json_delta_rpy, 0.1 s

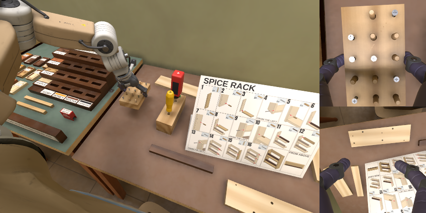R 326 -261 333, 0 0 -100, 0 100 0, 70, tips 0 -44 146, 0 43 147. L 477 411 101, 36 8 -93, 22 -97 0, 82, tips 0 52 146, 0 -47 147. Base. Camera 89 42 586, 57 35 -74, 52 -86 0

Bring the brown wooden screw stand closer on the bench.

{"left": {"position": {"x": -0.4, "y": 2.3, "z": -9.4}, "rotation": {"roll": 0.2, "pitch": -0.1, "yaw": -0.5}, "grip": 0.53}}
